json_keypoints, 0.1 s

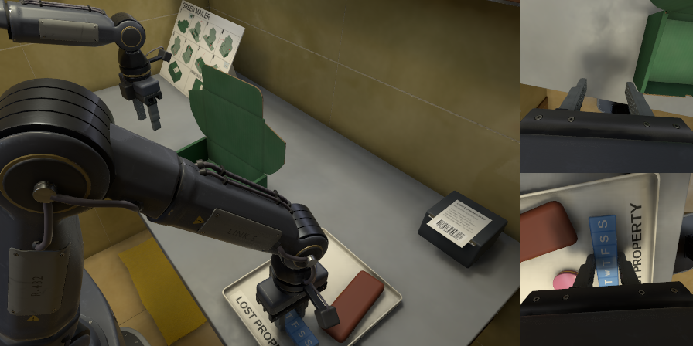R 387 -382 20, 0 0 -100, -98 22 0, 33. L 484 191 143, 0 0 -100, -1 -100 0, 59. Base. Camera 131 -570 623, 54 54 -65, 70 -71 -1
{"right": {"points": [387.0, -382.2, 140.5, 413.0, -388.1, 20.4, 360.8, -376.3, 20.5]}, "left": {"points": [484.2, 191.7, 262.8, 483.9, 151.7, 142.8, 484.4, 231.1, 142.7]}, "base": [0.0, 0.0, 0.000]}

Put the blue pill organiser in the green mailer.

{"right": {"points": [388.3, -382.6, 165.5, 412.8, -388.2, 45.5, 363.4, -377.0, 45.6]}, "left": {"points": [484.8, 191.4, 262.5, 484.4, 151.5, 142.6, 484.9, 231.0, 142.5]}}
